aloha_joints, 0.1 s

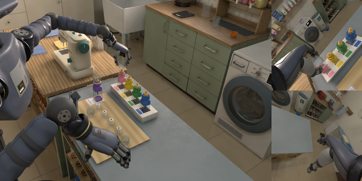R joints 41 74 -13 118 72 -90 31, 474 -385 378, 0 0 -100, 100 0 0, 96, tips 15 -12 123, 21 106 124, 4 106 125, -13 107 122, -28 104 102. L joints 77 81 -81 104 64 -56 41, 539 449 241, 0 0 -100, -98 -18 0, 38, tips 15 -19 124, 24 -73 125, 6 -72 125, -10 -42 56, -22 -42 51. Torso joints 818. Base. Camera 507 -902 987, 7 82 -57, 100 -6 4
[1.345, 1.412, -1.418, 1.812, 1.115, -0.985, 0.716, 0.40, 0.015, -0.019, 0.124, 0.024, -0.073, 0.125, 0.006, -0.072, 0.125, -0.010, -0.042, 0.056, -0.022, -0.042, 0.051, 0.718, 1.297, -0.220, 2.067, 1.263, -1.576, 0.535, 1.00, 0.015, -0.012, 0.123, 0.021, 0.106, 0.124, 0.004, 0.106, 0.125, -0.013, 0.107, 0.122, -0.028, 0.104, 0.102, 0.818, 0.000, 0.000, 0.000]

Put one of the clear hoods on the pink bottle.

[1.333, 1.429, -1.408, 1.736, 1.143, -0.972, 0.671, 0.25, 0.016, -0.030, 0.123, 0.023, -0.067, 0.124, 0.006, -0.067, 0.124, -0.011, -0.042, 0.056, -0.021, -0.042, 0.051, 0.720, 1.295, -0.222, 2.065, 1.262, -1.578, 0.535, 1.00, 0.015, -0.012, 0.123, 0.021, 0.106, 0.124, 0.004, 0.106, 0.125, -0.013, 0.107, 0.122, -0.028, 0.104, 0.102, 0.817, 0.000, 0.000, 0.000]
